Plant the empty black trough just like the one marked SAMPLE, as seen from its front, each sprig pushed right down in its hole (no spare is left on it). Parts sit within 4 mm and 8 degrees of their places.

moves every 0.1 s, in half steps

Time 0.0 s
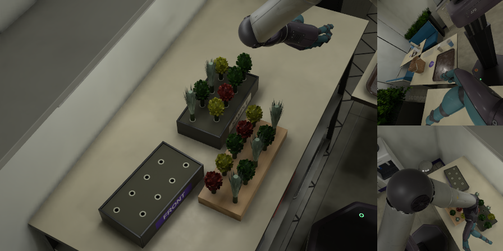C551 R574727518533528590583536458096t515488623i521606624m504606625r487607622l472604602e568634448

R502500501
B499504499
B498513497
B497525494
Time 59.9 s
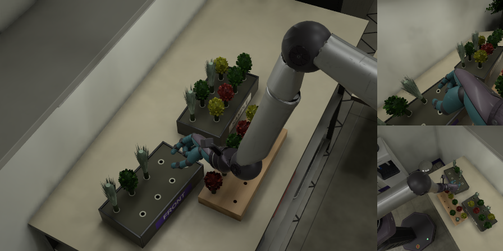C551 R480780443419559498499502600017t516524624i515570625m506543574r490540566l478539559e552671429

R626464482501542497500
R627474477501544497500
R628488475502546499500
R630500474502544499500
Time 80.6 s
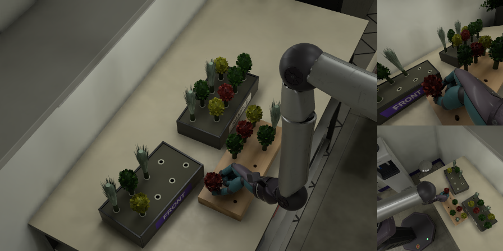C551 R504800431420560493491499600003t515534625i516560626m506543574r490540566l479539560e552688433

Rt500503499i500495499l500500499
Rt500508497i501491496m500500498r500500497l500500498
Rt501509496i502490495m501500497l501500497
Rt501512496i502489496r500500497
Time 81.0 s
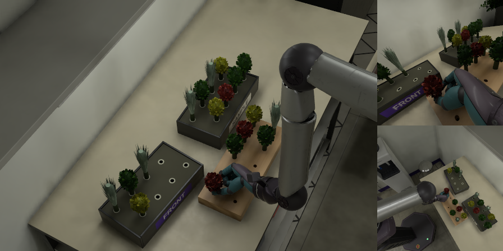C551 R504800431420560493491499600001t515534624i516558625m506543572r491540564l479539558e552688433

Rt501511497m500500497r500500497l501501497
Rm500500497
Rm500500497r499500497l500500498
Rm500500497r499500497l500500498
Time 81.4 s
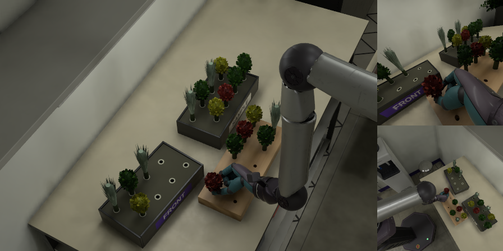C551 R504800431420560493491499600001t515535624i516558626m507543569r490540561l479540555e552688432

hold
Ri501490497m500500498l501499499
hold
hold
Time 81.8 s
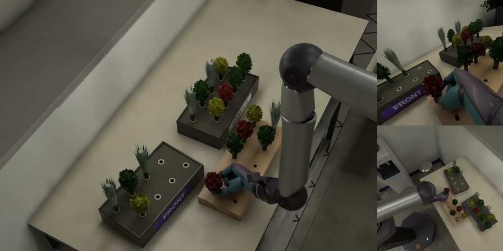C551 R504800431420560493491499600001t515535624i516558626m507544566r490540559l479539554e552688432

hold
Rl501499501
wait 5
R502484499
R502468499
R503454501
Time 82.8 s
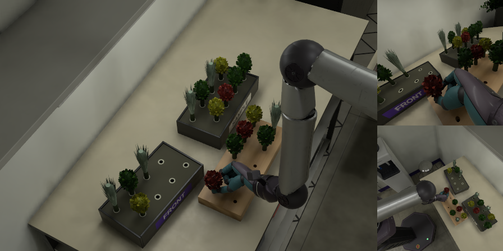C551 R504796431420560493491499600001t515535624i516558626m507544566r490540559l479538554e552686433

R503446501
R494438502500498500500
R484432502500496500500
R456434503500492500500
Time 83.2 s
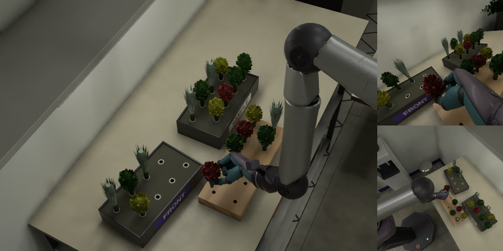C551 R503787431421560492490500600001t515535624i516558626m507543566r490540559l479538554e554676433

R428440503500490500500
R402448503500488500500
R389456501500486500500
R388468500500488500500
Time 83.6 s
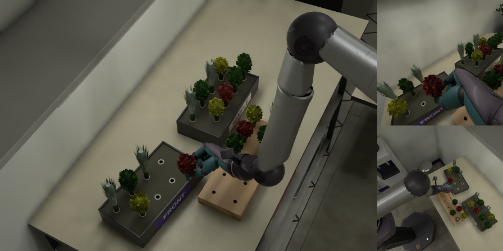C551 R487778431421560487483500599001t515535624i516558626m507544566r490540559l479538554e554666430

R398482498500490500500
R421496495
R447504495
R473504496
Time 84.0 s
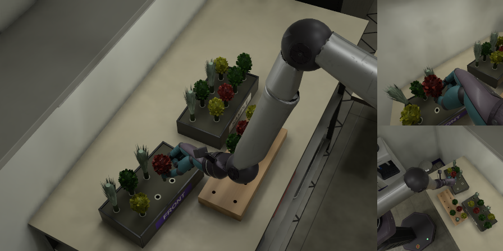C551 R472776431422561483479500598001t515535624i516558626m507544566r490540559l479538554e551667426

hold
hold
hold
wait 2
R494510491
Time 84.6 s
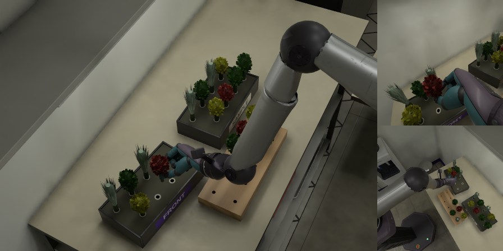C551 R470777430422561484479500598001t515535624i516558626m507544566r490540559l479538554e550668426

R486520480497500499500
R479532474
R480536476497500497500
R488538486
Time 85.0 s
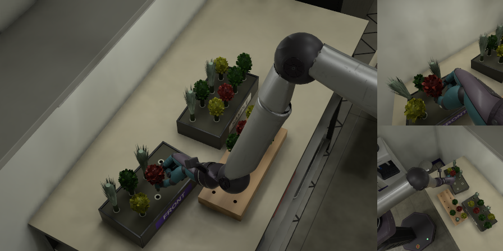C551 R467782426423561483479501598001t515535624i516558626m507544566r490540559l479538554e548673423

R495532493
R501526497
R502522499
R503518501
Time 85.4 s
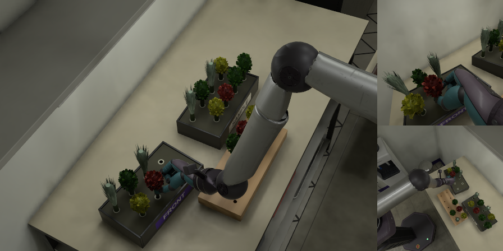C551 R466788425423562482479502598001t515535624i516558626m507544566r490540559l479538554e546678422

R503516501
hold
hold
hold
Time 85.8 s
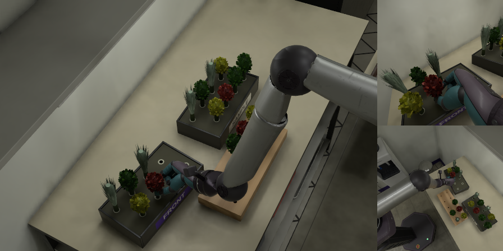C551 R466790425423561482479502598001t515535624i516558626m507544566r490540559l479538554e546680422

R503508501
R502516499
R502522499
R502522499
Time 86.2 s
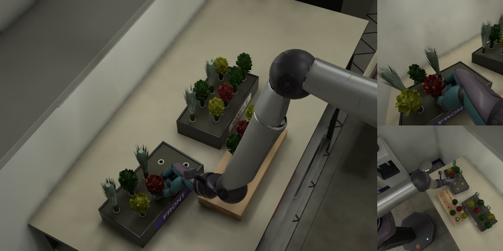C551 R466793425423562482479502598001t515535624i516558626m507544566r490540559l479538554e546682422

R503514501
hold
hold
R503498501
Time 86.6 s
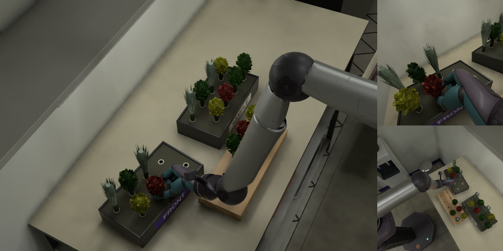C551 R466794425423561482479502598001t515535624i516558626m507543566r490540559l479538554e546684422

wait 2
Rt500505499i501495499l499500500
Rt501500500i500499500l500500501
Rt500498500i500502500l501500500
Rt500496500i499504500l501500500
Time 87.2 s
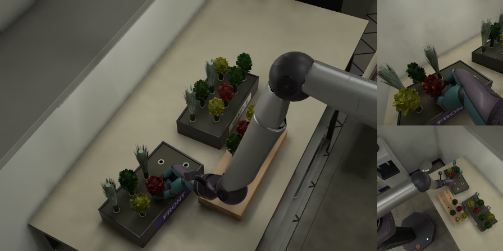C551 R466794426423562482479502598003t516534625i516559626m507543566r490540559l479538555e546684422

Rt500490499i499511499m500500502r500500502l500500501
Rt499490500i499511499m500501503l500500502
Rt500494500i500507499m500501504
Rm500501504r500500502l501500502
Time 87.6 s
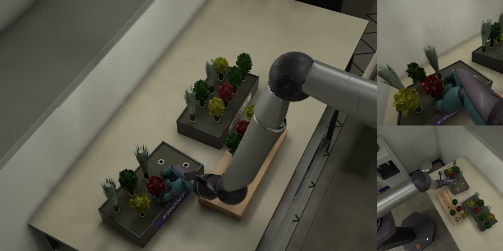C551 R466794425423562482479502598018t515524625i515570625m507544569r490540561l479538556e546684422

Rm500500502r500500502
Rm499500502r500500502
Rm499500502r500500502l500501501
Rr500500502
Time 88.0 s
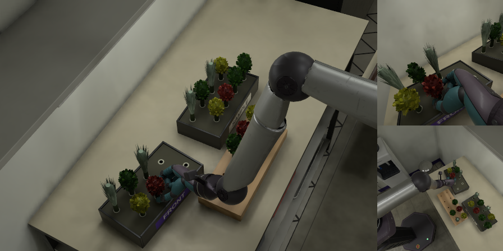C551 R466794425423562482479502598018t515524625i515570625m506544572r490540563l479538557e546684422

R509492501m500500502r500500502l500501501
R521482504r500500502
R536470509l500500501
R546462514m500500501l500500501
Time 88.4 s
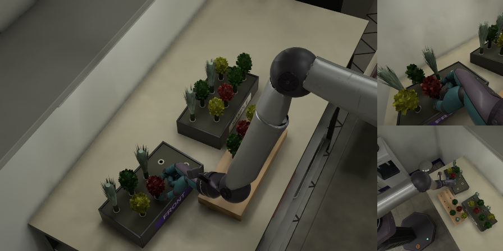C551 R468792426423562482479502598018t515524625i515570625m506544574r490540565l479539559e547681423

R558454522498498501500
R571448536498496501500
R580444554500492500500
R585446567500488500500
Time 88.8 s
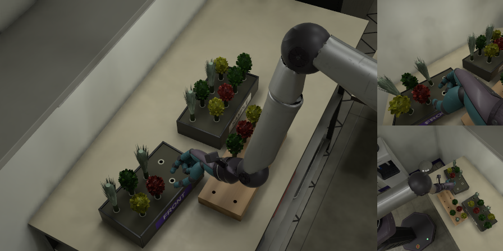C551 R480783432424562481477502597018t515524625i515570625m506544574r490540566l478539559e553670430

R587450577501486502500
R587452584499486503500
R586454586501484502500
R586456586500484500500
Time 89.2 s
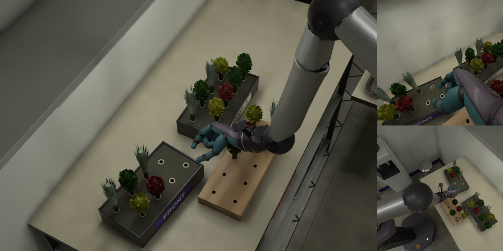C551 R495774446425561474469502595018t515524625i515570625m506544574r490540566l478539559e567660442

R586458586500482500500
R586460586501482502500
R587462588501482502500
R587464588501482502500
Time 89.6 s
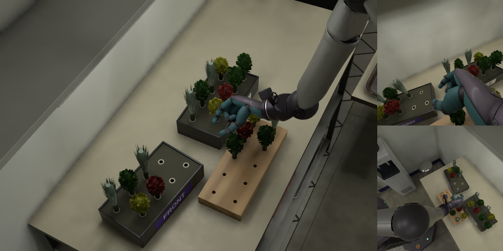C551 R511767461428561467459501591018t515524625i515570625m506544574r490540566l478539559e585653451

R587470588500482500500
R589474589500480500500e584490527
R589484589501480502500e570502524
R588492590501482502500
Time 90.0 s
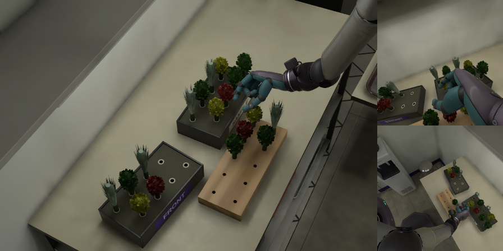C551 R527762477432561459449500586018t515524625i515570625m506544574r490540566l478539559e601651456

R583504583501484502500
R575514574500486500500
R563528561500488500500
R550540551500488500500
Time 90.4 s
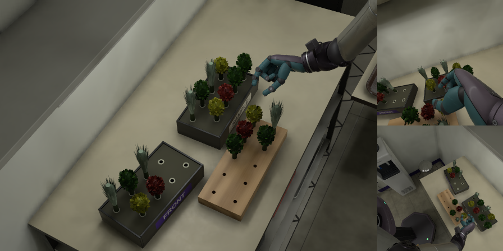C551 R540765491435560453441500581018t515524625i515570625m506544574r490540566l478539559e607656460

R540552542500490500500
R532564532501492502500
R524576523501492502500
R513586512501492502500
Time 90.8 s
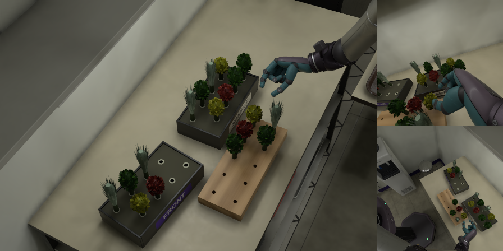C551 R547776498438560449437500577018t515524625i515570625m506544574r490540566l478539559e608670464

R504580505
R499564498
R499540496502500499500
hold
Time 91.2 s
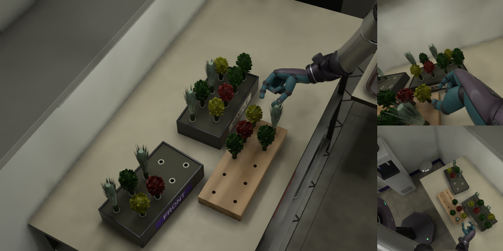C551 R547787499439559448435500576018t515524625i515570625m506544574r490540566l478539559e607682466

hold
R499500498500500500500
hold
hold
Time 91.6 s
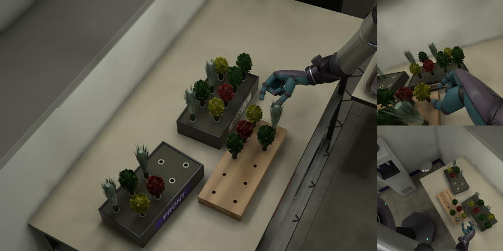C551 R547789499439560448435500576018t515524625i515570625m506544574r490540566l478539559e607683466

hold
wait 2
R500496496e509496501
hold
hold
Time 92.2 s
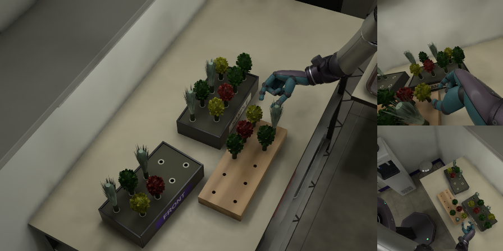C551 R547789498439560448435500576018t515524625i515570625m506544574r490540566l478539559e608683466

hold
hold
R490512487
R477526475
R464538463
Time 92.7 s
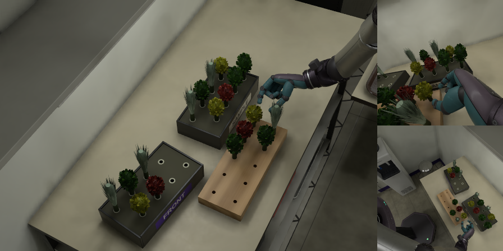C551 R545792496439560448435500576018t515524625i515570625m506544574r490540566l478539559e607684466

R458542459
R464536463
R472530468
R481518480
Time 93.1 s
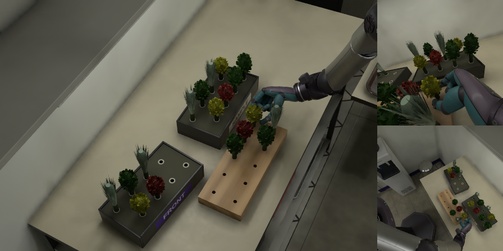C551 R538798490439560448434500575018t515524625i515570625m506544574r490540566l478539559e604689466

R488512486
hold
R498500494
hold
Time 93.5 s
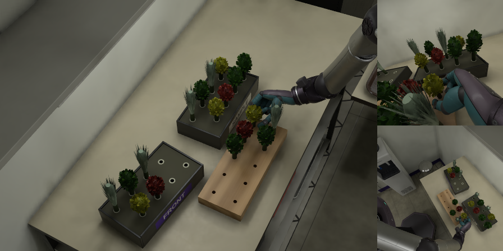C551 R537800489439560448435500576018t515524625i515570625m506544574r490540566l478539559e603691465

hold
hold
Rt500506500i500496500
hold
Ri500496500
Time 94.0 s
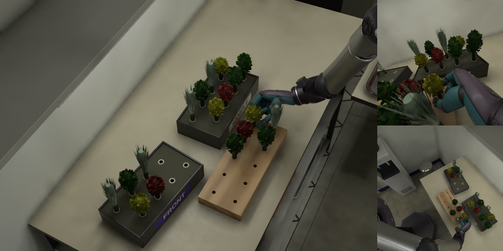C551 R537800489439560448435500576012t515529625i515567625m506544574r490540566l478539559e603691465

Rt500505500i500496500
Rt500504500i500496500
Rt500505500i500496500
Rt500505500i500495500
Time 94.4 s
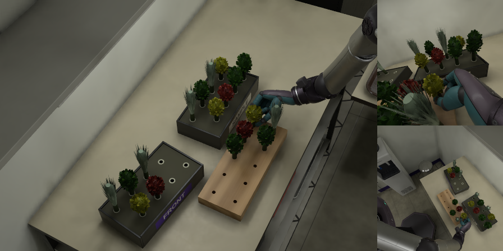C551 R537800489439560448435500576006t515533625i516563625m506544574r490540566l478539559e603691465

Rt499505500i500495500
Rt499505500i500495500
Rt500503499i500497499m500500499
Rt501507497i501493497m500500497r500501498l501501498
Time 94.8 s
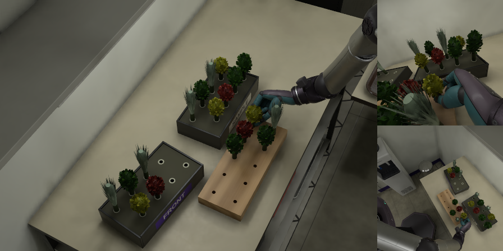C551 R537800489439560448435500576002t515536625i515561626m506544574r490540566l478539559e603691465

Rt501509497i501492497r500500497
Rt501510497i502491498m500500497l501501497
Rm500500497r500500497
Rm500500497r500500497l500500498
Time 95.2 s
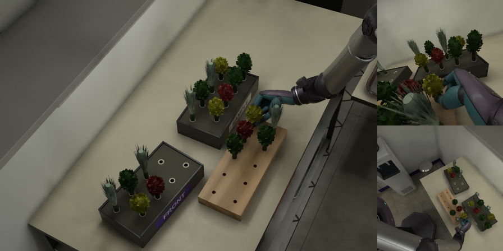C551 R537800489439560448435500576001t515536624i516560626m506544570r490540562l479540556e603691465

Ri501491497m500500497r500500497l500500498
hold
Rm500500497r500501497l500501498
Rl501499499
hold
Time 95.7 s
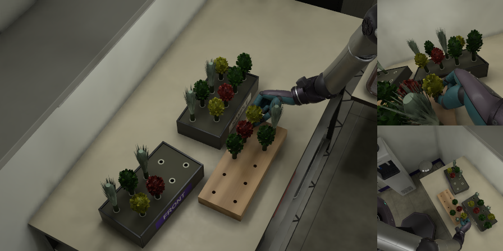C551 R537800489439560448435500576001t515536625i516560626m506544567r490541559l479540554e603691465

Rr500500499l501499500
Rl501499500
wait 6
R502484499
R502470499
R502454499
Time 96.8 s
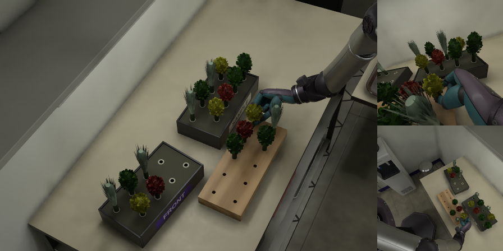C551 R537797489439560448435500576001t515536625i516560626m506544566r490541558l479538553e603688465

R504448500
R515436511500504500500
R523426521500508500500e521432498
R516424519500510500500e522430496
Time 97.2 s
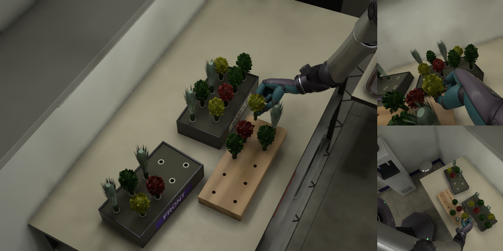C551 R539787491438560449436500577001t515536625i516560626m506544566r490541558l479538553e604678465

R497426510500512500500
R463436489500516500500
R436444469500520500500
R414454451501524502500
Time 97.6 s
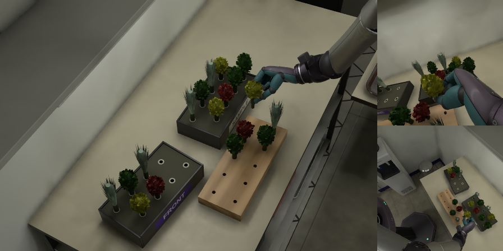C551 R536776492434560454443500582001t515536625i516560626m506544566r490541558l479538553e605666463

R403462440501528502500
R398470433500530500500
R395476430500532500500
R394484428500532500500
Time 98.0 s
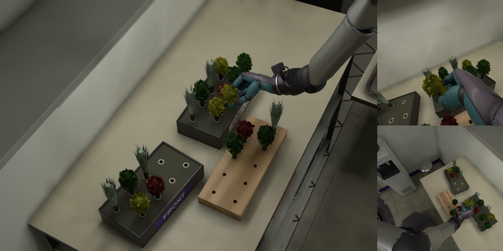C551 R515769481426560468460499592001t515536625i516560626m506544566r490541558l479538553e596660459

R395488430500534500500
R395494432499532498500e378490430
R395498432499532498500
R392504435500530500500
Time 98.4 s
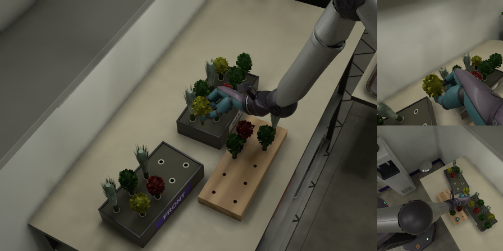C551 R496768469422560482478500598001t515536625i516560626m506544566r490541558l479538553e576658448

R396514438501528502500
R406524447501522502500
R420534456502518499500
R441534472
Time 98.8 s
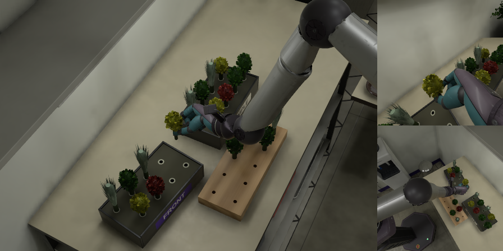C551 R480771461420559493491500600001t515536625i516560626m506544566r490541558l479538553e559664436

R464532484500506500500
R483520496
hold
R500500500
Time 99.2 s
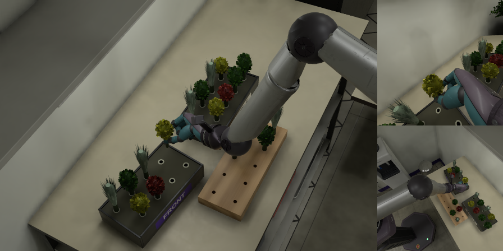C551 R473777458420560496495500600001t515536625i516560626m506544566r490541558l479538553e555669433

hold
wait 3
R503498503
hold
hold
